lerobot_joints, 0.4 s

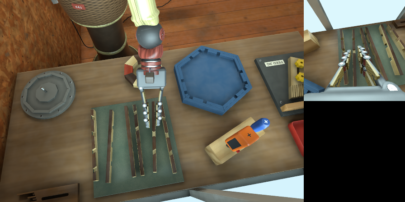R joints -40 50 24 82 -130 29 -25, 699 424 92, 72 12 -68, 16 -99 0, 22. Torso joints 389. Camera 898 464 702, -40 -8 -91, -14 99 -2
{"j1.pos": -39.7, "j2.pos": 50.0, "j3.pos": 23.6, "j4.pos": 82.3, "j5.pos": -129.7, "j6.pos": 28.6, "j7.pos": -24.8, "grip.pos": 17, "t1.pos": 388.6}

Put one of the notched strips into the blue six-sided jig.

{"j1.pos": -39.8, "j2.pos": 50.2, "j3.pos": 23.7, "j4.pos": 82.0, "j5.pos": -130.5, "j6.pos": 28.1, "j7.pos": -24.8, "grip.pos": 17, "t1.pos": 388.6}
